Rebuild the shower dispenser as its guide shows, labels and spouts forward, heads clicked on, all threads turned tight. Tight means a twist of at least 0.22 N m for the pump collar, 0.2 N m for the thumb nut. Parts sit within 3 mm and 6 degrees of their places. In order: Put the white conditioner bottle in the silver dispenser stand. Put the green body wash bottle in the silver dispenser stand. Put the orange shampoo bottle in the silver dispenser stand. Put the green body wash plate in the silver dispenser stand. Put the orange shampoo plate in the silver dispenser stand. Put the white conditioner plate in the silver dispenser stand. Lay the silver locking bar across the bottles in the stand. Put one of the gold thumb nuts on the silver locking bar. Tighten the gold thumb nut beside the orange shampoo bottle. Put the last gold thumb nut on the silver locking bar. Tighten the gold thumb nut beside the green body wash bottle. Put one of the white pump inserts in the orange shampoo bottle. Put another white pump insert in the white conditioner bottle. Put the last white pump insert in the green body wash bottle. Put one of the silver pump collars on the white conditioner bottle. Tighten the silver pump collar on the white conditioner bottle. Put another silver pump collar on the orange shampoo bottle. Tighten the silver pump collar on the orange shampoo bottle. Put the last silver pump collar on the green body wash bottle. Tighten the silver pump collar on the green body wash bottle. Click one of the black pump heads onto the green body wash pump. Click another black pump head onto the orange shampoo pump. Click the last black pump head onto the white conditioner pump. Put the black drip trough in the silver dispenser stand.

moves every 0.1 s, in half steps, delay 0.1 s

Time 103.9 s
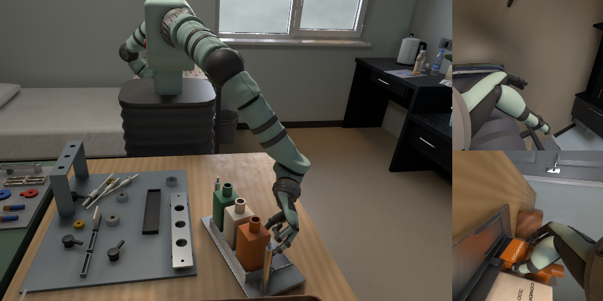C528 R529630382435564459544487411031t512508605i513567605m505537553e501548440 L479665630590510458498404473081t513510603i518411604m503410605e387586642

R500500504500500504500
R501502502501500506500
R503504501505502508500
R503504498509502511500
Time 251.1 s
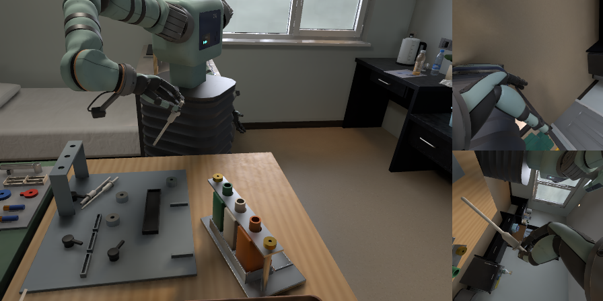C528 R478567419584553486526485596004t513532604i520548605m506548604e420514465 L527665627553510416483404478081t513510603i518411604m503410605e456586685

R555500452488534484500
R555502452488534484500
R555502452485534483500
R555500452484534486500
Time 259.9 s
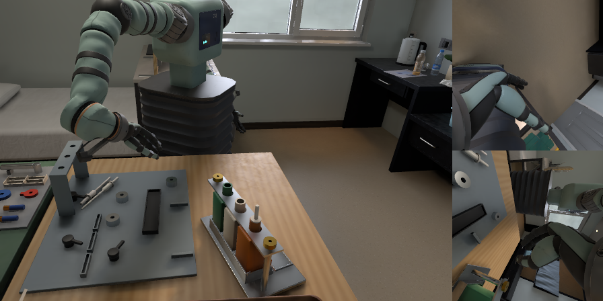C528 R458599426567573510487498599020t512523604i520556605m505556605e432523457 L527665627553510416483404478081t513510603i518411604m503410605e456586685

R451494542497466521500
R451496542495468522500
R451496542494468520500
R451496542493466519500
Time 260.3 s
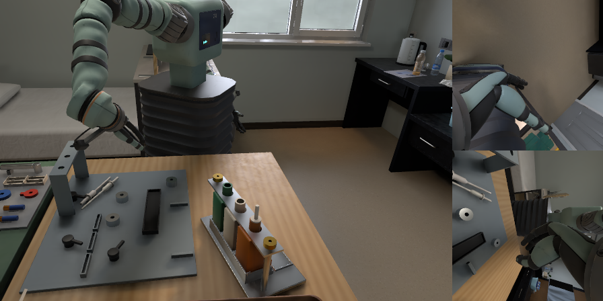C528 R446599435552583521464499593020t512523604i520556605m505556605e425517461 L527665627553510416483404478081t513510603i518411604m503410605e456586685

R453496541491466520500
R453496541490468518500
R454498543490468518500
R454498543487468517500
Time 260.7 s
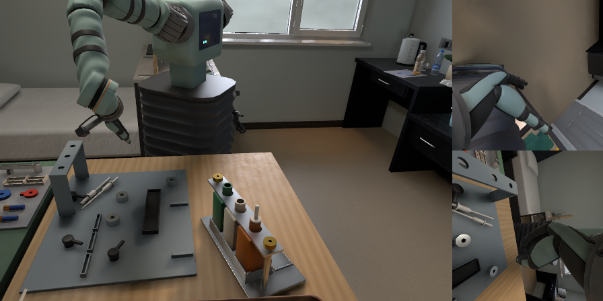C528 R435599444534591525442499582020t512523604i520556605m505556605e417512467 L527665627553510416483404478081t513510603i518411604m503410605e456586685

R457506541486468516500e467484530
R464520537488468515500
R471540530486468516500
R482560521485468514500
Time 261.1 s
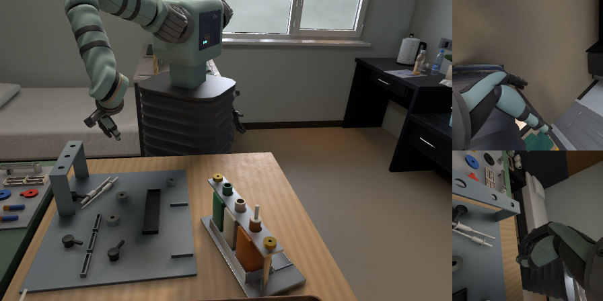C528 R425604452518596521424500565020t512523604i520556605m505556605e412509472 L527665627553509416483404478081t513510603i518411604m503410605e456586686

R490576514484468512500
R493584511483468511500
R495578510484472508500
R495566510485476507500
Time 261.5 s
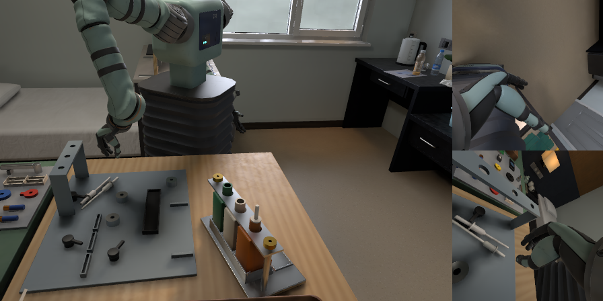C528 R422622454506599513411500546020t512523604i520556605m505556605e420514465 L527665627553510416483404478081t513510603i518411604m503410605e457586686

R496552509489482505500
R499536506492488503500
R500520504
R499508503497498502500
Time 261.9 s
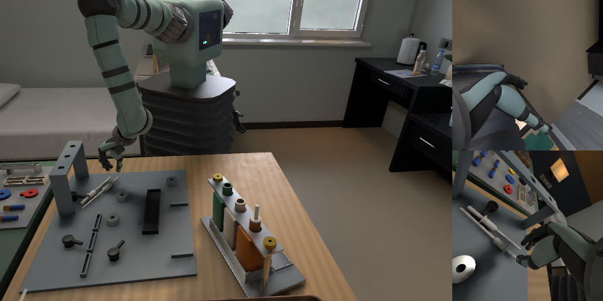C528 R421632455503600507407500537020t512523604i520556605m505556605e425519460 L527665627553510416483404478081t513510603i518411604m503410605e456586686

hold
hold
R503496501
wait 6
R501508502
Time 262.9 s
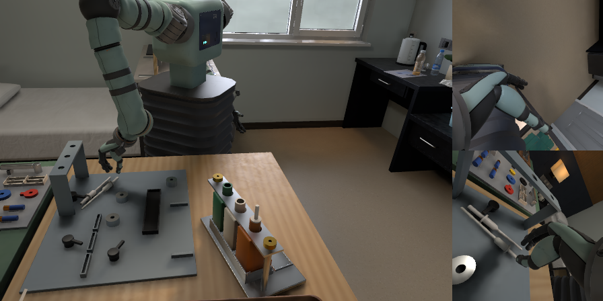C528 R421632455502600506407500537020t512523604i520556605m505556605e426520460 L527665627553510416483404478081t513510603i518411604m503410605e456586686

R499520503500498500500
R500528500
R501530502
R503526501
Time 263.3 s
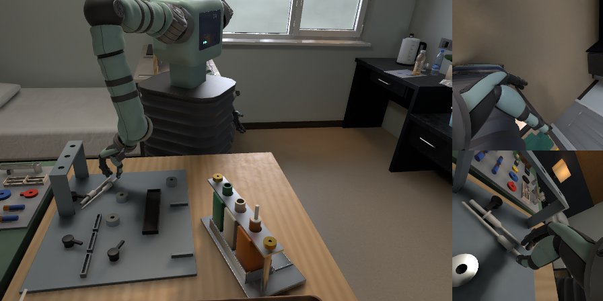C528 R421639456502600506407500536020t512523604i520556605m505556605e430525458 L527665627553510416483404478081t513510603i518411604m503410605e456586686

R501520502
hold
hold
R504496502
